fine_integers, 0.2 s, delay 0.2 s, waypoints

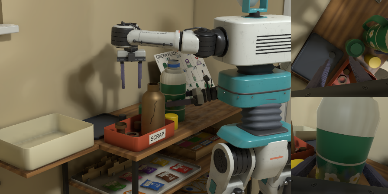R 470 174 93, 44 88 -18, 89 -45 0, 123. L 478 364 184, -1 0 -100, -32 -95 0, 62. Base. Camera -1477 1136 725, 88 -38 -27, -40 -92 0
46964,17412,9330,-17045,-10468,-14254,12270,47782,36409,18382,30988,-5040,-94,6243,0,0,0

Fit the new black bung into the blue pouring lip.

46959,17419,9381,-17106,-10492,-14275,11256,48112,40702,8687,31129,-4312,5,6243,-1,7,3
